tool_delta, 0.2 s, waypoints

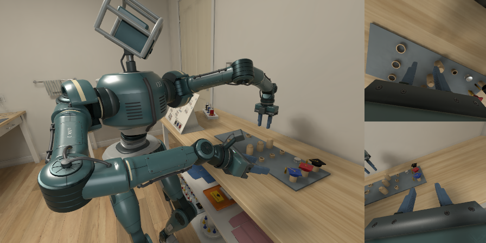R 227 319 440, 90 39 20, 21 2 -98, 49. L 453 366 877, 0 100 1, 57 1 -82, 41. Base. Camera 484, -2 34 94, 100 5 0

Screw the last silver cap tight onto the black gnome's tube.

R500500500 L483561508499500494500 B500500500
